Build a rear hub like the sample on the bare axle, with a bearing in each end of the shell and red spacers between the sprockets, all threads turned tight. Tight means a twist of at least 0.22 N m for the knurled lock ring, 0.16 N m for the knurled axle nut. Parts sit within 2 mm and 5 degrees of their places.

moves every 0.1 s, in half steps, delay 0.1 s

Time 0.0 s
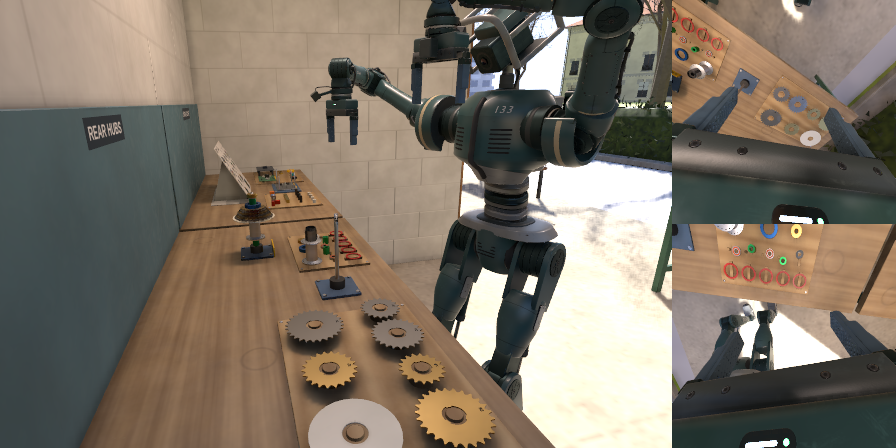C518 R503536565501600501443500582110e532487634 L553505470500600500557500418110e623465445

hold
B501502497
B505507491
B511513481
B517520472
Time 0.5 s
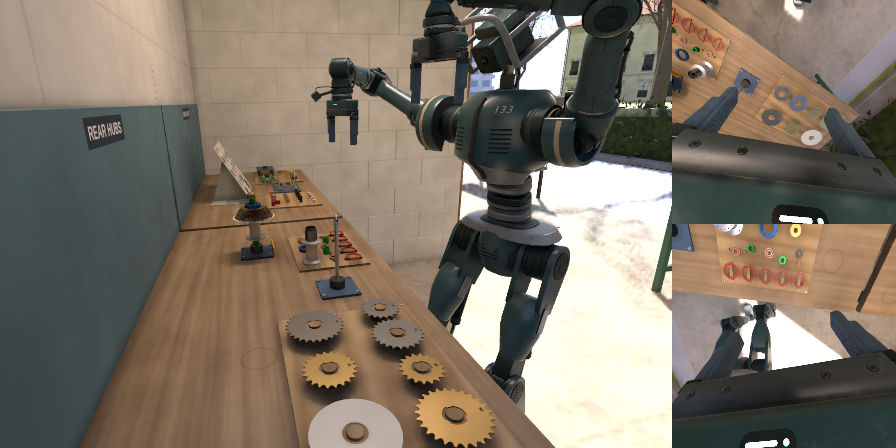C518 R504536565501600500445500583110e533487634 L552505470500600500555500417110e622465444

B521525463
B525530457
B527533453
B529534451
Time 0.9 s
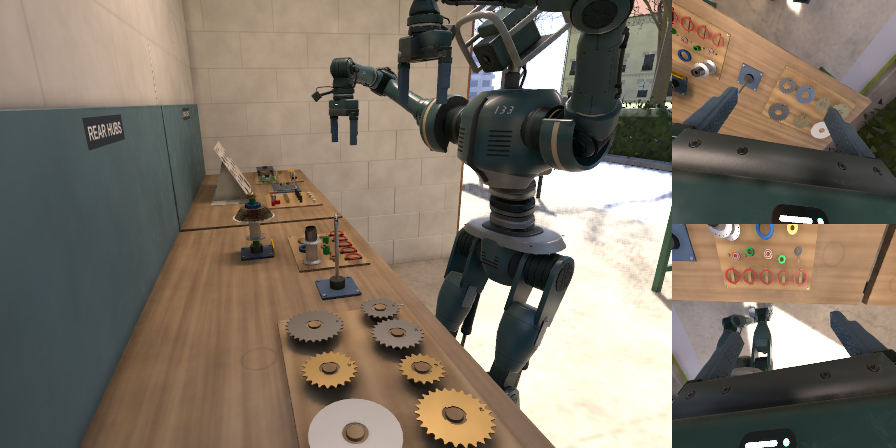C518 R505536564501600500454500589110e540487630 L542505464500600500546500411110e610465432

B529534450
B528533452
B525530456
B522526461
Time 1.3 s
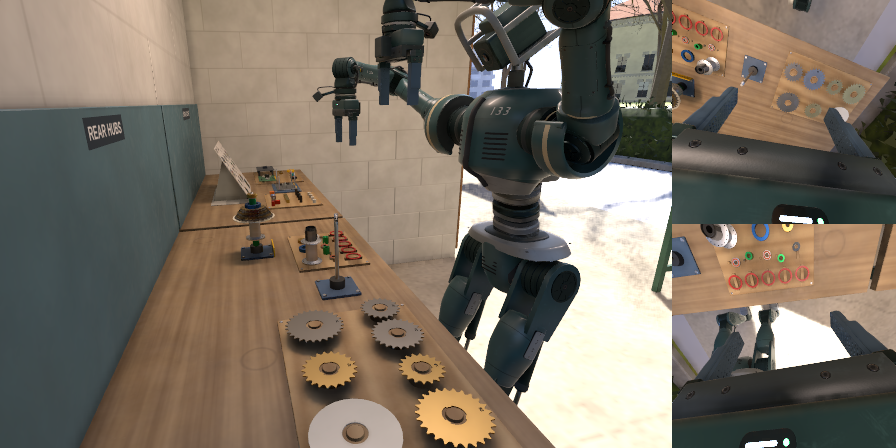C518 R506536562501600500467500595110e551487622 L529505458500600500533500405110e592465416

B518521468
B513516477
B507509487
hold
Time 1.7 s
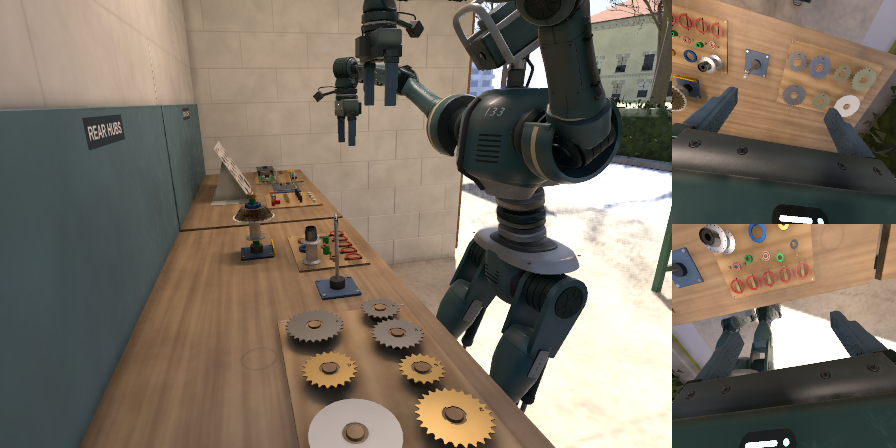C518 R507536562501600500476500597110e557487617 L520505455500600500524500403110e578465408

hold
hold
hold
hold
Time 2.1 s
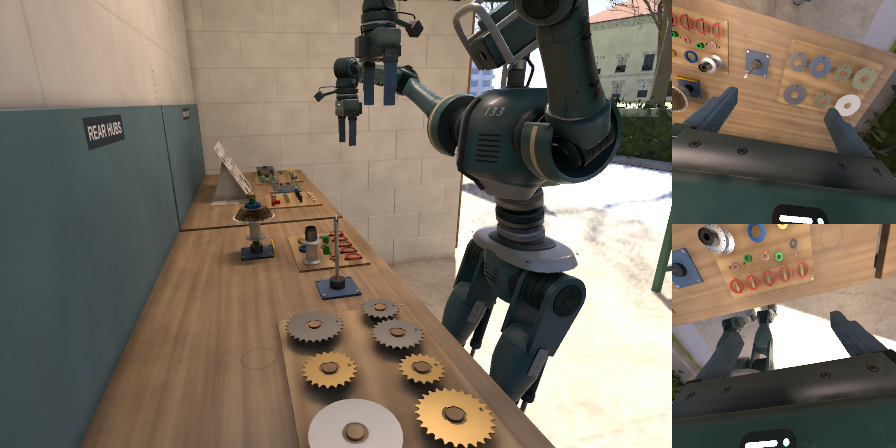C518 R507536562501600500476500597110e558487616 L520505456500600500524500403110e577465408

E504505
E520524
E541550
E555567
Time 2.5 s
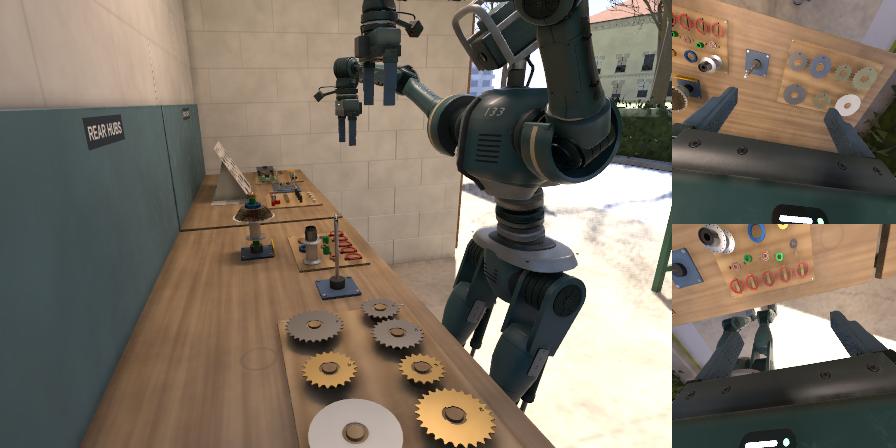C518 R507536562501600500476500597110e558487616 L520505456500600500524500403110e577465407

E551562
hold
hold
hold
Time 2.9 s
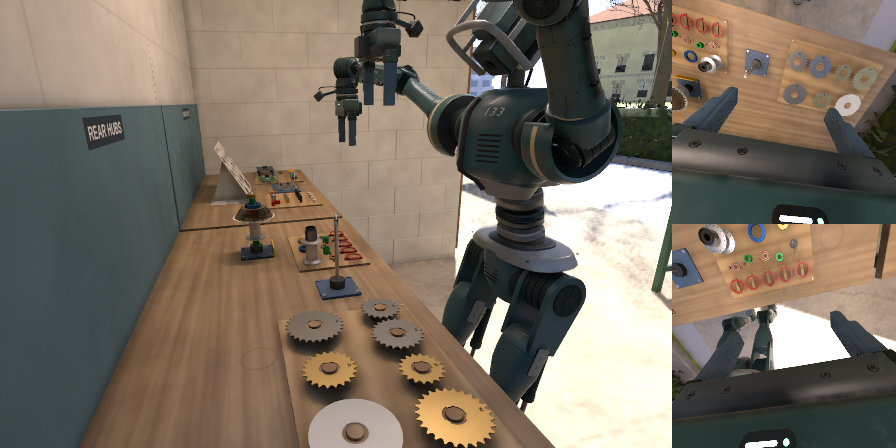C518 R507536562501600500476500597110e558487616 L520505456500600500524500403110e577465407

hold
hold
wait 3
R500502498498502500500
R502502492494508499500
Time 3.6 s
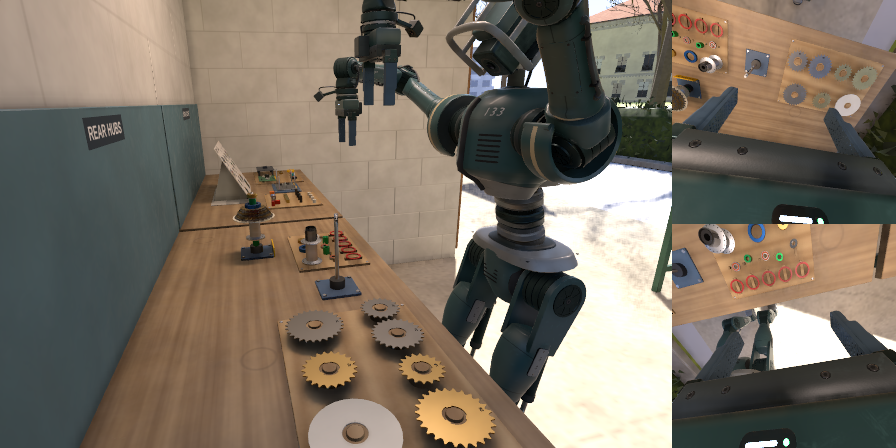C518 R507536562501600500476500597110e558487616 L520505456500600500524500403110e577465407

R505504487488514497500e507502504
R507506481482520498500e513502507
R506508475474526496500e516506510
R506506467469532492500e517508513
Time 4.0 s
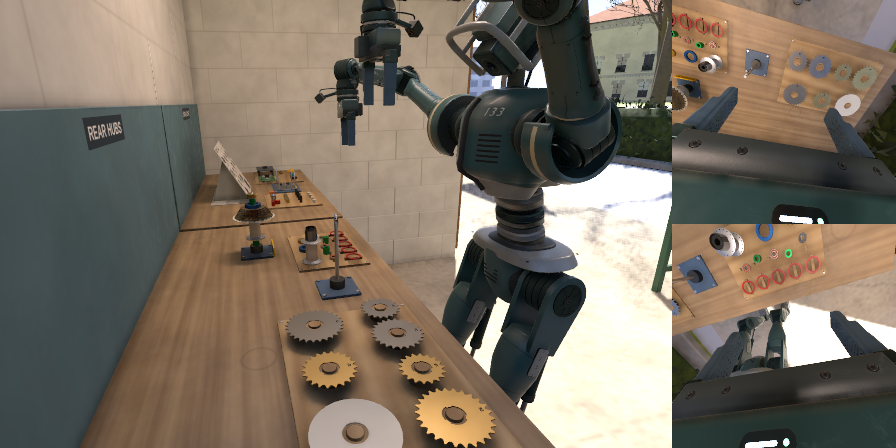C518 R508537559502599490487510599110e559487617 L520505456500600500524500403110e577465407

R506504460466540489500e517510513
R505500456460546486500e521512514
R502494451453552482500e525516516
R498486448448560477500e525520516
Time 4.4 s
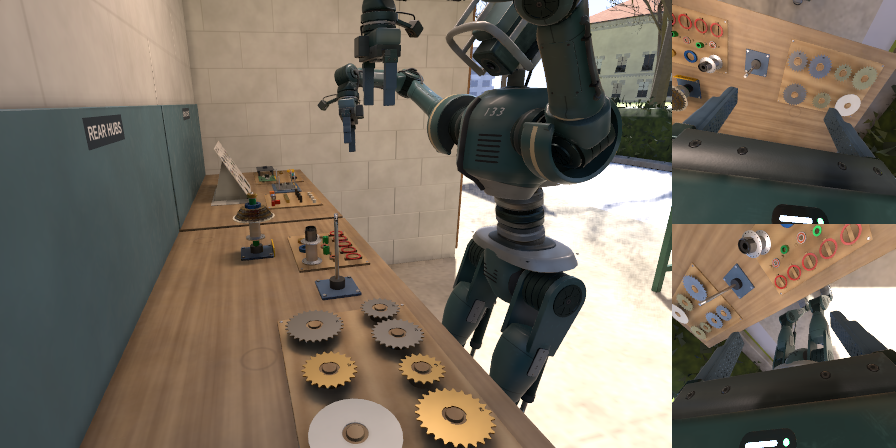C518 R509537550503593463519536591110e563489620 L520505455500600500524500403110e577465407

R493478447444566470500e523522516
R484468449439568462500e522526518
R475460452437572455500e520530517
R464454462433574446500e520532517
